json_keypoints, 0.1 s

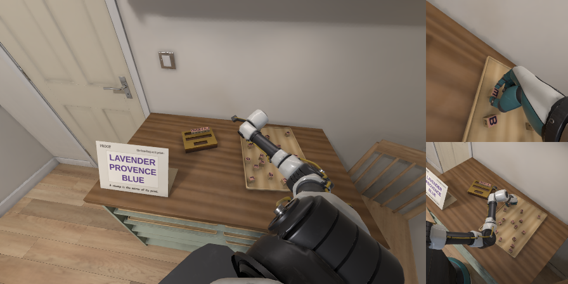R 435 -644 881, 0 0 -100, 58 -82 1, 9, tips 15 30 124, 15 63 125, 7 44 72, -10 40 64, -21 39 57. Base. Head -40 42. Camera 68 -60 1470, 55 -47 -69, -64 -77 1
{"arm": {"points": [435.0, -643.3, 1001.2, 426.9, -632.0, 881.1, 443.7, -655.8, 881.3], "thumb": [15.3, 29.6, 123.8], "index": [15.2, 63.2, 124.9], "middle": [6.6, 44.0, 72.1], "ring": [-9.8, 40.1, 63.9], "little": [-21.5, 39.5, 57.5]}, "base": [0.0, 0.0, 0.000], "head": [-0.698, 0.740]}

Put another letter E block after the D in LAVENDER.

{"arm": {"points": [434.8, -643.4, 1001.5, 429.3, -635.9, 881.4, 440.8, -652.2, 881.5], "thumb": [16.2, 45.0, 119.2], "index": [18.2, 47.2, 119.9], "middle": [6.6, 44.0, 69.1], "ring": [-9.8, 40.1, 60.9], "little": [-20.6, 40.2, 55.8]}, "base": [0.2, 0.1, 0.000], "head": [-0.695, 0.739]}
